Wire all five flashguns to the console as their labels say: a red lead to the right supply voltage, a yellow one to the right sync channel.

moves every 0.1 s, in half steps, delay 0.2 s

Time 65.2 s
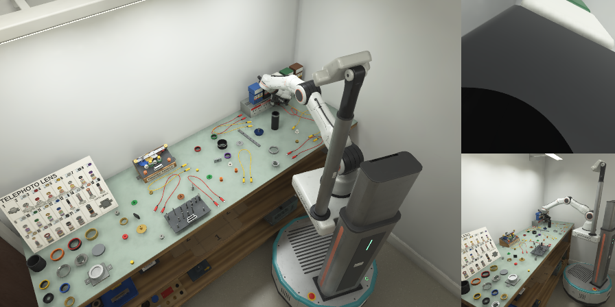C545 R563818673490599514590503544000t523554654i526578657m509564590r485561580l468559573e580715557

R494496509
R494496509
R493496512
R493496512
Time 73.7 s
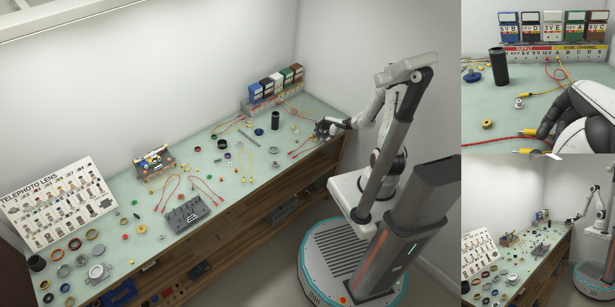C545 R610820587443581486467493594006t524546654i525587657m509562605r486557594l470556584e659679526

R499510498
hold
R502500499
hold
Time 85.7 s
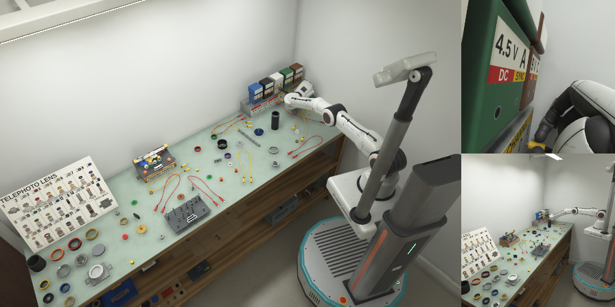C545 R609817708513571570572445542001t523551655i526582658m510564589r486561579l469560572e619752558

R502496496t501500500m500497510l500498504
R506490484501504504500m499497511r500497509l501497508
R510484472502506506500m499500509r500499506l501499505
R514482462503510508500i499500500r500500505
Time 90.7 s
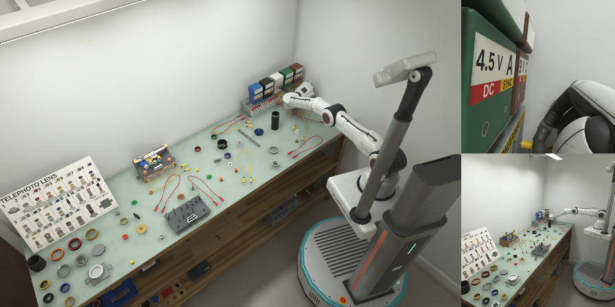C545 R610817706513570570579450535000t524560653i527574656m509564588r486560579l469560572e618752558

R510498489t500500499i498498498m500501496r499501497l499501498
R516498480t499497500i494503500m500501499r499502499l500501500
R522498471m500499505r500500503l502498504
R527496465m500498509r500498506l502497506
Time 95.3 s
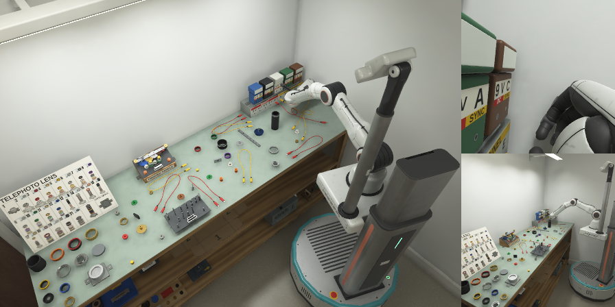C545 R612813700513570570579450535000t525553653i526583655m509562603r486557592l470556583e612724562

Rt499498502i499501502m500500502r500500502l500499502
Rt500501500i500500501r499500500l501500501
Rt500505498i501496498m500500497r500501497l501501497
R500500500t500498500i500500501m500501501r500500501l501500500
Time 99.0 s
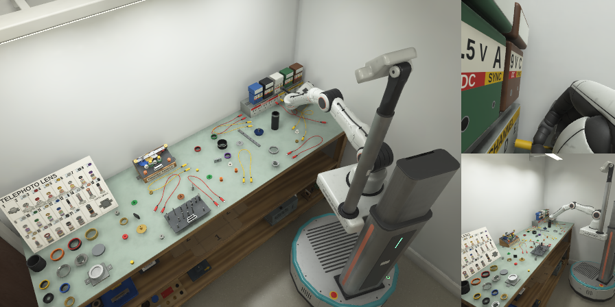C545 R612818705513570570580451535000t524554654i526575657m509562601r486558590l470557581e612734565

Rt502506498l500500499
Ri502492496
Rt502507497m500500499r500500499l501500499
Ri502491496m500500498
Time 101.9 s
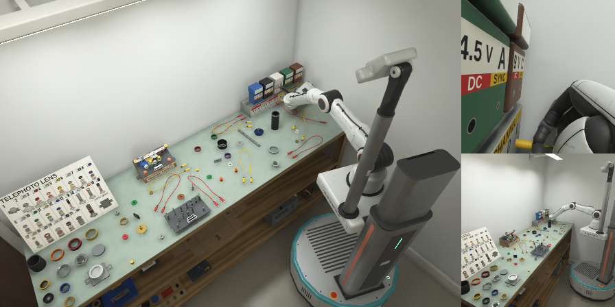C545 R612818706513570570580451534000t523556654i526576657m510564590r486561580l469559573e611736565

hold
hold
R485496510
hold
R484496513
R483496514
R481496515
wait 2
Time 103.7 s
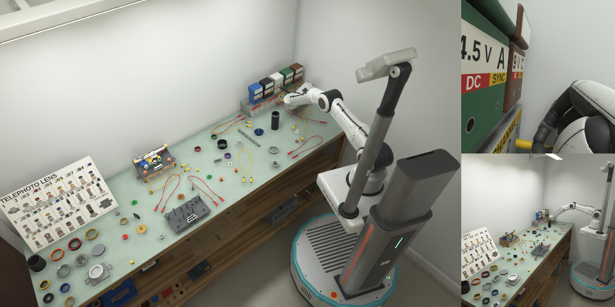C545 R612818705513570570579450535000t523557654i526576658m510564589r485561580l468559573e611734565

R503500493t504521488i505476484r500500499l501500499
hold
hold
hold
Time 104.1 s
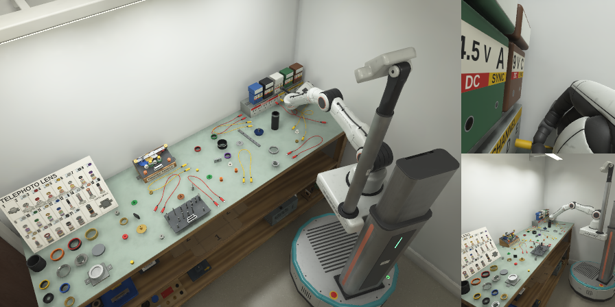C545 R612818705513570570579450535000t524556654i527576658m510564589r486561580l469559572e612734565

R506500494
hold
hold
R504500495
R502500496
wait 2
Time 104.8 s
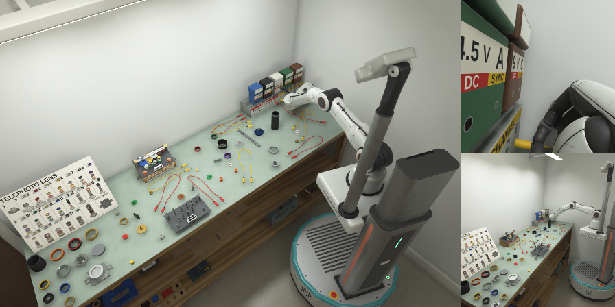C545 R612818705513570570579450535000t524556654i527576658m510564589r486561579l469559572e612734565

R503500498t503516491i503483488m500499504r500499502l501499502
Rt502504497i501496495m499499508r500499506l501497508
R502500499t501496500i499506498m499499514r500495510l501498507
R502498496t500494501i499507499m500498511r500497510l501498509
R503482483t500494501i498507500m500500507r500499507
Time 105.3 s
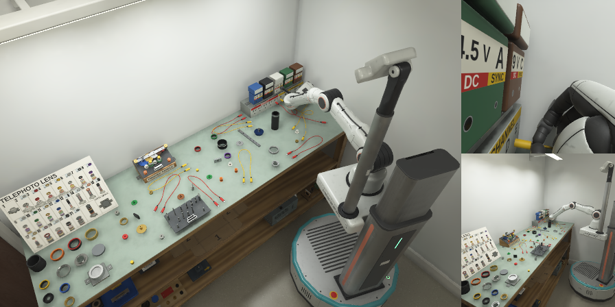C545 R612818705513570570579450535000t525555654i527579656m509562601r486557588l469556579e612734565

R505464468500500500500i499503500r500500503
R504446452491498497500t500499500r500500502
R498440439480498494500t500498500i500502500
R482440421471496493500t500497500i500503500
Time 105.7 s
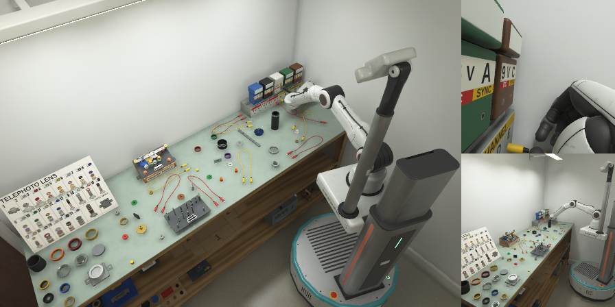C545 R613812699513572568578450537001t524550654i525584656m509562605r486557593l470555584e612723562

R463448404464492493500
R450454399462486494500
R446460399461484495500
R446466399461482495500
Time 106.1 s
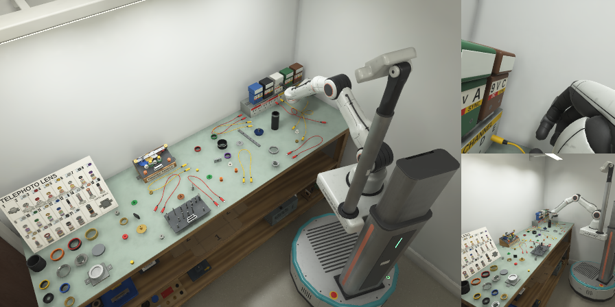C545 R604800676513586549572458555005t524547654i526586656m509562605r486557594l470555584e612701550

R446470399461480495500
R446474399460476498500
R446478399458474499500
R446484399460470500500
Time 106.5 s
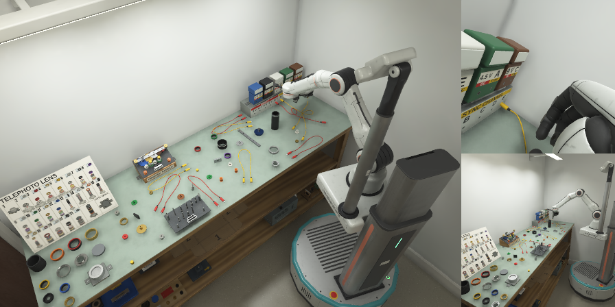C545 R591795653510596525560474575005t524547654i526586656m509562605r486557594l470555584e613687536

R444488400461468502500
R446490399462466504500
R447492401463464505500
R445494402466460506500
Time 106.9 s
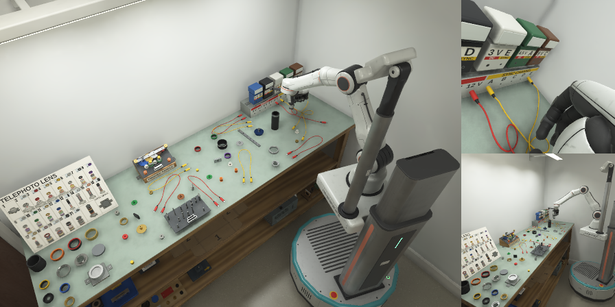C545 R580794633507600503543494590005t524547654i526586656m509562605r486557594l470555584e616679525

R444494400468458509500
R445494398469458511500
R446494399472456511500
R446494399474454512500
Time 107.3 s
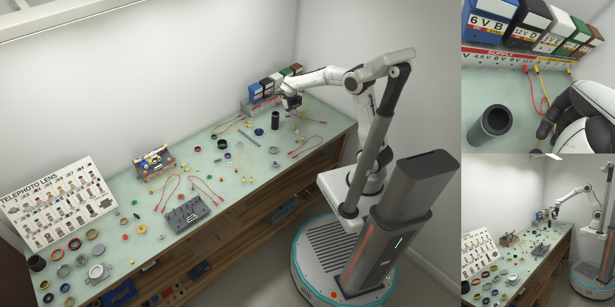C545 R568793610505598482514517598005t524547654i526586656m509562605r486557594l470555584e620673516

R445494398478454514500
R445494398482454517500
R444494396483452518500
R444492396485452517500
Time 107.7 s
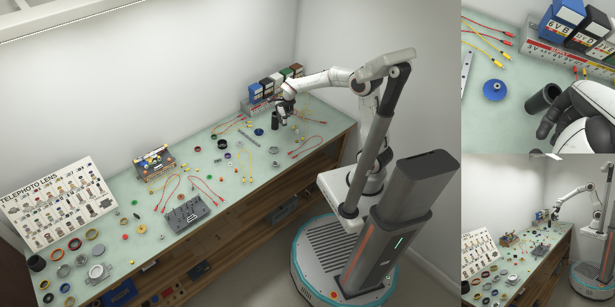C545 R556792587506595470478531593005t524547654i526586656m509562605r486557594l470555584e623670509

R444492396488454518500
R445494395492454520500
R445494395494454520500
R444492393496454519500
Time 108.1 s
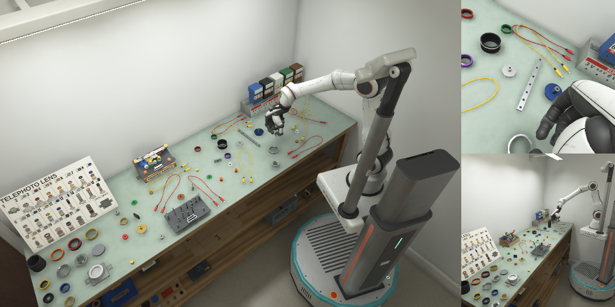C545 R543791564508593465444533576005t524547654i526586656m509562605r486557594l470555584e625668502

R445490390496456519500
R446490392499458520500
R446490392500458522500
R445488390502458521500
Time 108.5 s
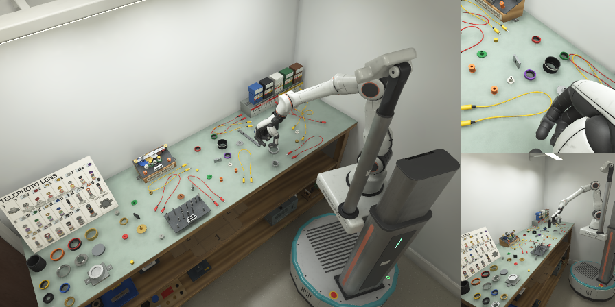C545 R531790541508594468418525552005t524547654i526586656m509562605r486557594l470555584e626667497

R445488390503458519500
R443486391503460519500
R446486392503464519500
R453486406502470518500
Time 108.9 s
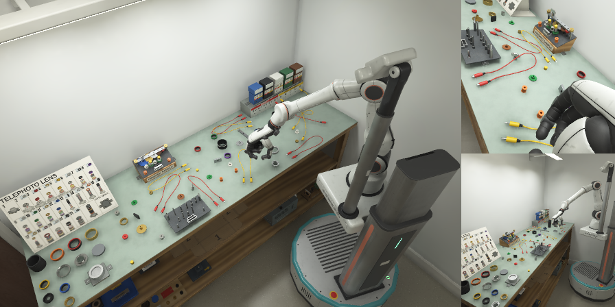C545 R518789517506596474404512524005t524547654i526586656m509562605r486557594l470555584e625667494

R461488423503476515500
R469490442500482512500
R476492453499486510500
R486494475
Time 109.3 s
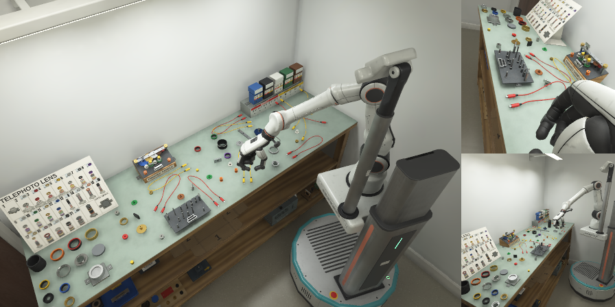C545 R509787500501597478400503505005t524547654i526586656m509562605r486557594l470555584e623667491

hold
R500496500498500501500
hold
hold
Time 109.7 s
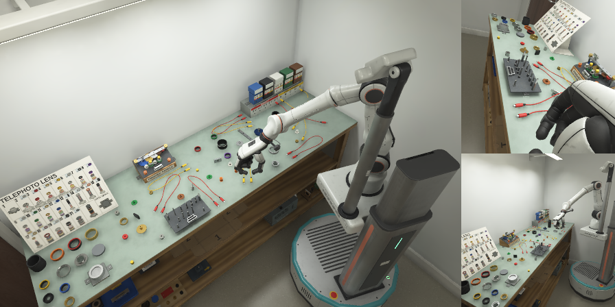C545 R507786497500597477400500501005t524547654i526586656m509562605r486557594l470555584e622667491

hold
B509497500
B524492500
B537488500
B542486500
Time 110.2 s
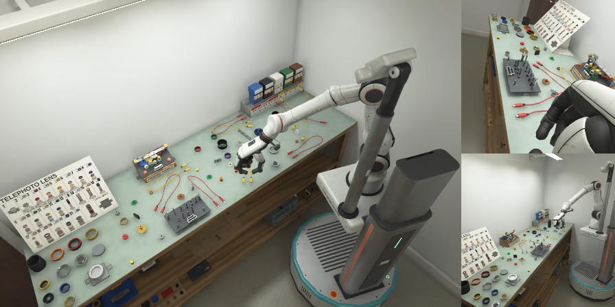C545 R507786501500598478400500501005t524547654i526586656m509562605r486557594l470555584e623667496

B540487501
B529491501
B513496500
hold
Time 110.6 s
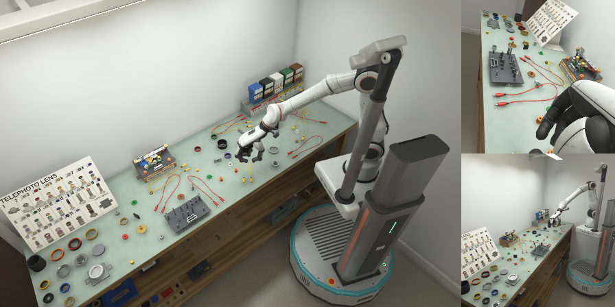C545 R508786520500597477400500501005t524547654i526586656m509562605r486557594l470555584e623667513

hold
hold
hold
hold
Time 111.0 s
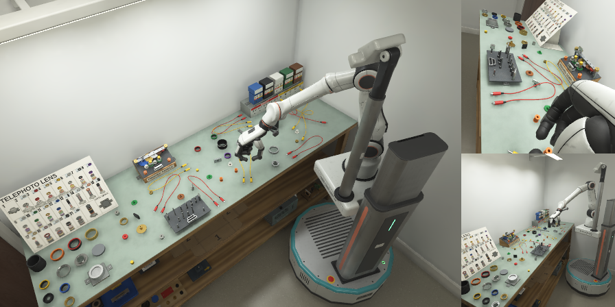C545 R508786519500597477400500501005t524547654i526586656m509562605r486557594l470555584e624667513

hold
hold
R501520502
R501546502
R498572501
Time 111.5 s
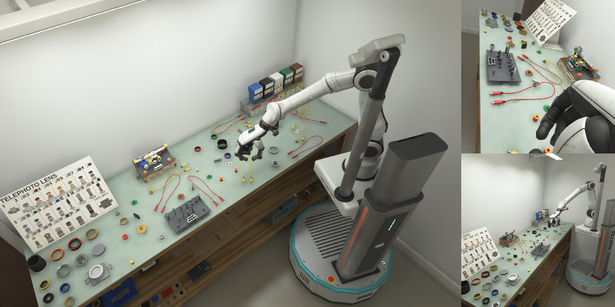C545 R508788519500597477400500501005t524547654i526586656m509562605r486557594l470555584e622667514

R498586501498500501500
R499588503
R501582502503502501500
R503564501
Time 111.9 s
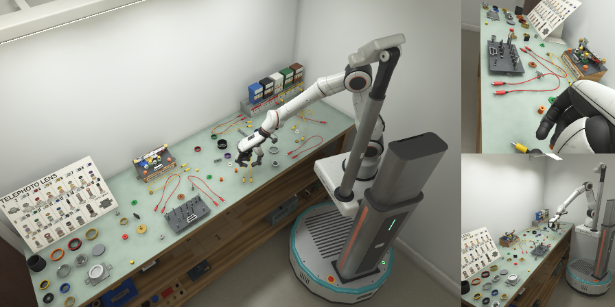C545 R507803520500597476400501501005t524547654i526586656m509562605r486557594l470555584e611672518

R502548499
R501524502
hold
hold
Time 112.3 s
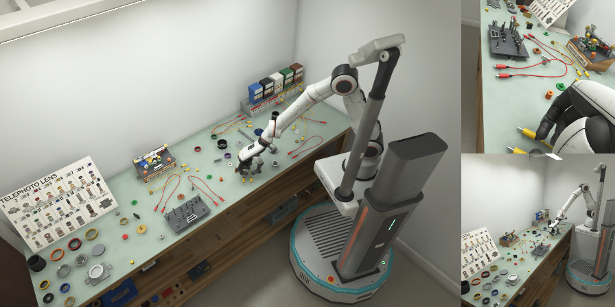C545 R507817520501597478400501501005t524547654i526586656m509562605r486557594l470555584e603675520

hold
R509512492
R517524486500502500500
R515526486
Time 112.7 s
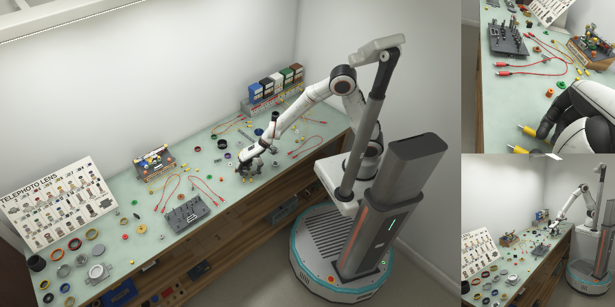C545 R508818519500597478400500502005t524547654i526586656m509562605r486557594l470555584e603675519

R505520489
R501516494
R502510499
R504508499500500500500
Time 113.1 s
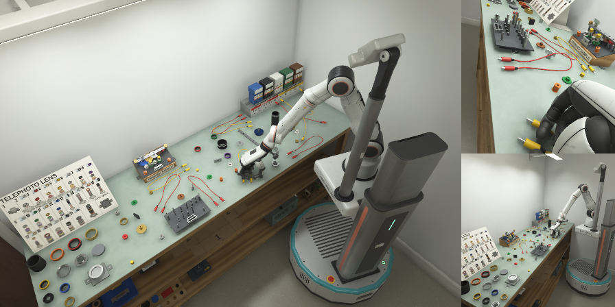C545 R509822517500597478400500503005t524547654i526586656m509562605r486557594l470555584e601677519

Ri499501501
hold
hold
hold
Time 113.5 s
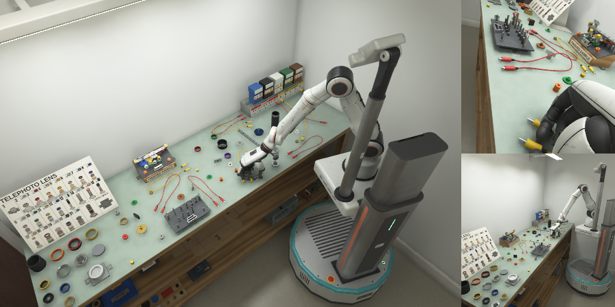C545 R509822517499597478400499503005t524547654i525586656m509562605r486557594l470555584e601677519

R504506499i499501502
R504504499t500503500i500499501
R504502499t500505500i500496500
Ri501495500
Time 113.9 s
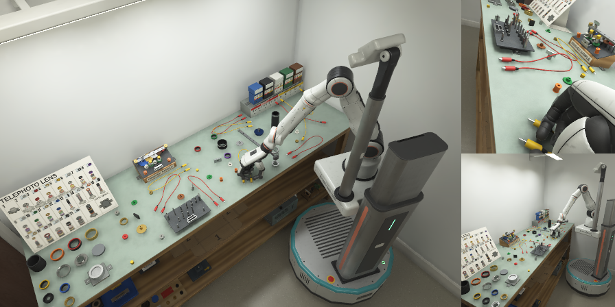C545 R509822517499597478400499503003t524549654i525585657m509562605r486557594l470555584e601677519

Rt500503500i501495500
Rt500503500i500495500
R504502499i500496500
Rt500499500i499500500
